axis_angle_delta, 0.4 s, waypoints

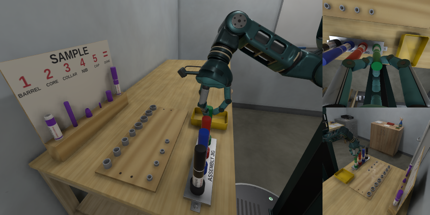R 316 77 143, 4 1 -100, -39 -92 -2, 18, tips 0 -17 151, 16 9 151, -15 9 150. Base. Camera 289 520 406, 35 -79 -50, -93 -36 -6

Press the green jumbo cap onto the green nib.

position: -0.1 0.0 0.0; rotation: -0.26 0.97 -0.01 1.1; gripper: 0.7; thumb: 0.0 -0.1 0.0; index: 0.1 0.0 0.1; middle: -0.1 0.0 0.1
base: 0.0 0.0 0.0
